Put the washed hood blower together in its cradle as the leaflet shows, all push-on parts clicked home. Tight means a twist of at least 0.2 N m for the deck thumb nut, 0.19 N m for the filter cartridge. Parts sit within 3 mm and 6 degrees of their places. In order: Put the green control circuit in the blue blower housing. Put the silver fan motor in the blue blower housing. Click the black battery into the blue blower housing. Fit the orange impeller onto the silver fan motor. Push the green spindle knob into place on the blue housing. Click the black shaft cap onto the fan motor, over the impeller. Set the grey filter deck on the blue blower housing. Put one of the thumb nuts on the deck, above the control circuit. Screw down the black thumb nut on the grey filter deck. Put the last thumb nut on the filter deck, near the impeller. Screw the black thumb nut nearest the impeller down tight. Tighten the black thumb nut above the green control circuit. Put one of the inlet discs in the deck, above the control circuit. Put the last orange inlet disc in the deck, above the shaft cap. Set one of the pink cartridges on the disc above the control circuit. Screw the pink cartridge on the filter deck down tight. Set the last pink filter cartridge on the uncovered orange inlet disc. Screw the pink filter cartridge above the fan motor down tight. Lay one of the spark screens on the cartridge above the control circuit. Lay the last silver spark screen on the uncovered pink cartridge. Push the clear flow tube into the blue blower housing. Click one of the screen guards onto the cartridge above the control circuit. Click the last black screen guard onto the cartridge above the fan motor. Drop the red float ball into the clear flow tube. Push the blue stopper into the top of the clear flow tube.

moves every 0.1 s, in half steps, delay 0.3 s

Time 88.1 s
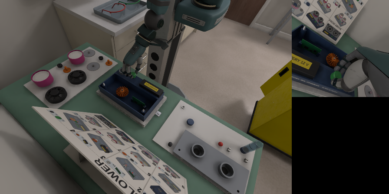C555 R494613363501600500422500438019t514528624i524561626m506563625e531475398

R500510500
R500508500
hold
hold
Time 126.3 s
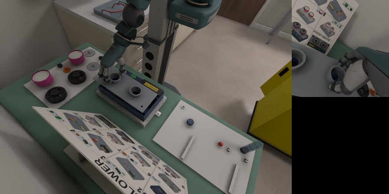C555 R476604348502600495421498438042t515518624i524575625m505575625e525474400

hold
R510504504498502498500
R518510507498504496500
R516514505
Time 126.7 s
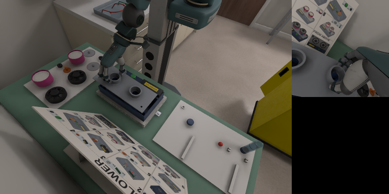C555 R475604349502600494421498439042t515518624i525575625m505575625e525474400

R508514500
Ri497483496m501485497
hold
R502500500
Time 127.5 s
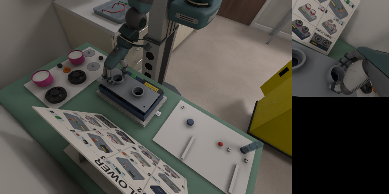C555 R478607350504600494420499440042t515518624i524575625m506575626e525476399

R500522498
R500510498
R500504500
hold
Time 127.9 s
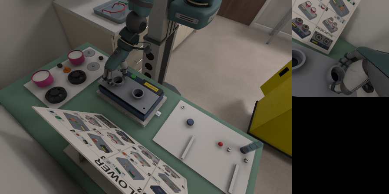C555 R478611350504600493420499441042t515518624i524575625m506575626e523478397

R500500498
hold
R502500496
hold
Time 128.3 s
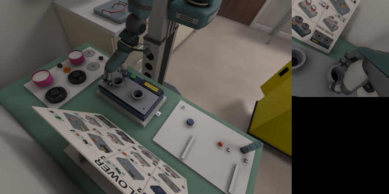C555 R478612350504600493420499441042t515518624i524575625m506575626e522479397

R504500498
hold
R504498500
hold
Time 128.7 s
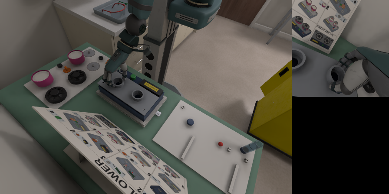C555 R478612349504600493420499440042t515518624i524575625m506575626e522479396

R502500502
R500500502
R498500500
R498500498
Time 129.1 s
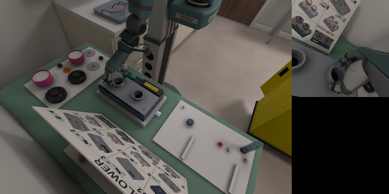C555 R478612350504600493420499441042t515518624i524575625m506575626e522479397

R498500496
R498500494
R502502496
R506504500
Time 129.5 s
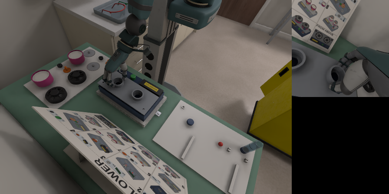C555 R478612350504600493420499441042t515518624i524575625m507575626e522479397

hold
hold
R502500498
hold
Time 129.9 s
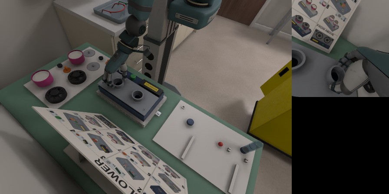C555 R478613350504600493420499440042t515518624i524575625m507575626e522480396

hold
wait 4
R500500498
R500502498
R502502500
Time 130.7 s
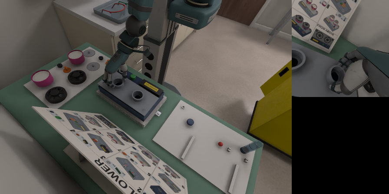C555 R478613350504600493420499440042t515518624i524575625m507575626e522480396

R504502502
R502502500
R502504498
R502506496
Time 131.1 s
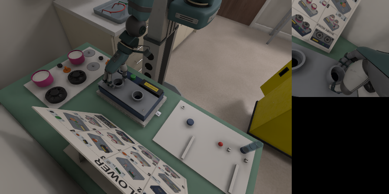C555 R478614350504600493420499441042t515518624i524575625m507575626e521480396

R502508496
R500508498t504533490m500485495
R502506500
hold
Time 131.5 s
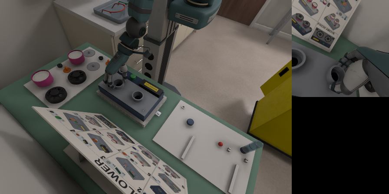C555 R478615350504600493420499441042t515518624i524575625m507575626e521481395

hold
hold
R500502498t502517496i499491498m500492498
Rt500501500i500499500m500499500
Rt500498500i500502500m500502500
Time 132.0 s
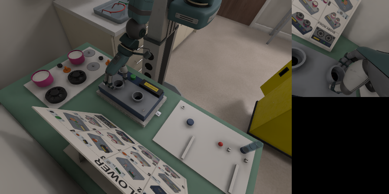C555 R478616350504600493420499441042t515518624i524575625m507575625e520482395

Rt500496500i500504500m500504500
Rt500493500i500509500m500508500
Rm500508500
Rt500497500i500503500m500504500
hold
Rt500501500
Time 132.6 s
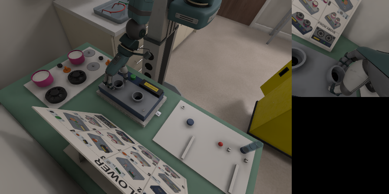C555 R478616349504600493420499441051t515513624i524580625m507579626e520482395

Rt500501500m500499500
Rt500501500
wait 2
R500486500t500505500i500495500m500494500
R504470500500498500500
R518460497502494502500t500505500i500495500
R536460491504488502500t500504500i500495500m500494500
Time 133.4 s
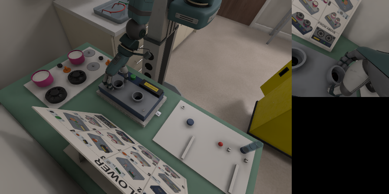C555 R478616349504600493420499441057t515511624i524583625m507583626e520482395

R557474486506480502500t500504500i500495500
R571490483506476504500t500504500
R569500483506476504500t499500500i500499500
R559502484504480502500t500506499i500497499m500497498
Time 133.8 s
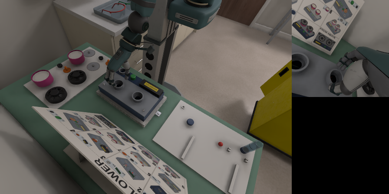C555 R483608348503600495424499435044t515516624i524576625m507575626e527475397

R544500488504484502500t500502500i500499500m500500499
R532500491502488502500t500506499i500497499m500498499
R518500493t500499501i500501501m500502501
hold
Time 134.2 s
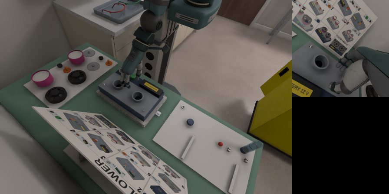C555 R496608346500600499435499424037t515520624i524573625m507571625e533473395

hold
hold
hold
B500500494
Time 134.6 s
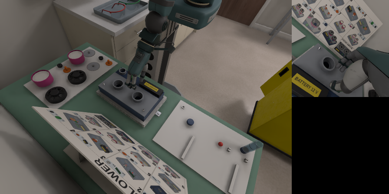C555 R499608345500600499438499421037t515520625i524573626m507573625e534473394

B500500484
B500500471
B500500459
R498500502 B500500449
B500500441
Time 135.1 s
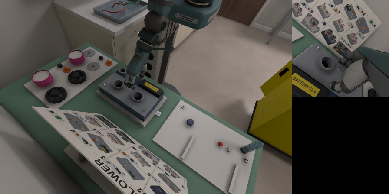C555 R497608346500600499437499422038t515520625i524573626m507573625e533473395

B500500434
B500500428
B500500424
B500500422
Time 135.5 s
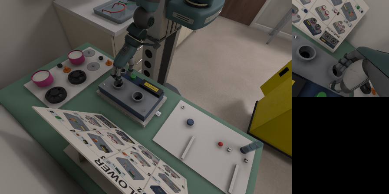C555 R481608357499600500424499434038t515520625i524573626m507573625e523473401

B500500422
B500500425
B500500428
B500500434
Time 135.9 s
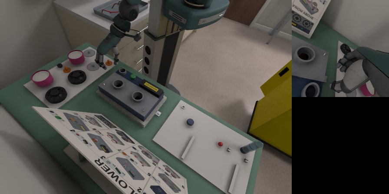C555 R464608374499600500413499451038t515520625i524573626m507573625e515473407

B500500442
B500500451
B500500461
R500498500 B500500472
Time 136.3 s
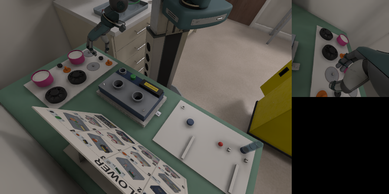C555 R451608396499600500404499471038t515520625i524573626m507573625e507473417

B500500484
R502500498
hold
hold
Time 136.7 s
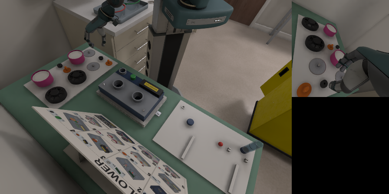C555 R445608409499600500401499483038t515520625i524573626m507573625e504473423

hold
R500514502 B500500500
R500530504
R498538504500500498500
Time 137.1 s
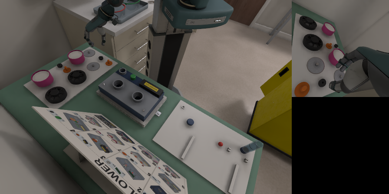C555 R445608410499600500401499484038t515520625i524573626m507573625e504473424

R498540502
R500534500500500500500
R502524500
R500512500
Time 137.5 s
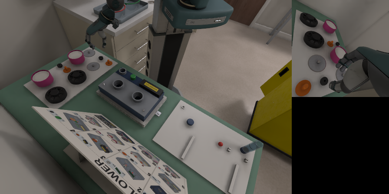C555 R445614411500600500401500484038t515520625i524573626m507573625e498478423

hold
hold
hold
hold
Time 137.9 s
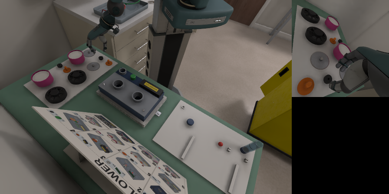C555 R445619411500600500401500484038t515520625i524573626m507573625e496481423

hold
R500498502
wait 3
R500514498
R500528498
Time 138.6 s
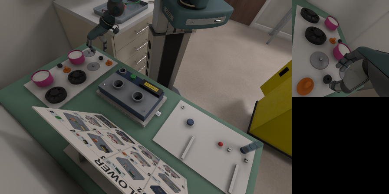C555 R445618411500600500401500484038t515520625i524573626m507573625e496481423

R498538498
R500540500
R502536500
R500528500
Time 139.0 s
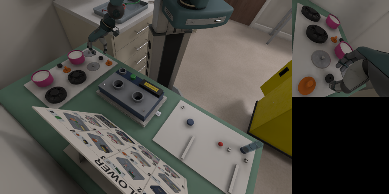C555 R445622411500600500401500484038t515520625i524573626m507573625e494483422

R500522500
R500516500
hold
hold
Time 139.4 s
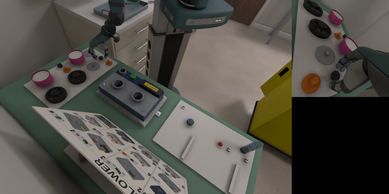C555 R445630410500600500401500484038t515520625i524573626m507573625e489491421

hold
R500500500t500507500i500493500m500495500
hold
Ri500493500m500495500
Rt500506500i500493500m500495500
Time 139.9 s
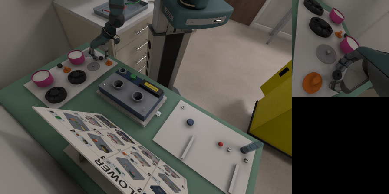C555 R445631410500600500401500484037t515520625i524573626m507573625e488492421

Rt500506500i500493500m500495500
Ri500493500m500495500
Rt500500499i500498499m500495500
Rt500506498i499495498m500499499
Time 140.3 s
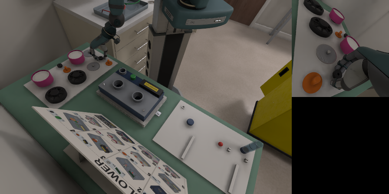C555 R445631410500600500401500484021t515529625i524564626m507565625e488492421

Rt501512497i499494498m500497498
Rt502517496i499492498m499496498
Rt502517496m499494498
Rt502515496i498491498
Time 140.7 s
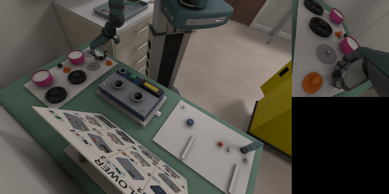C555 R445631410500600500401500484019t514529625i524562626m507564625e488492421

Ri498491497m500493497
hold
hold
R500482500
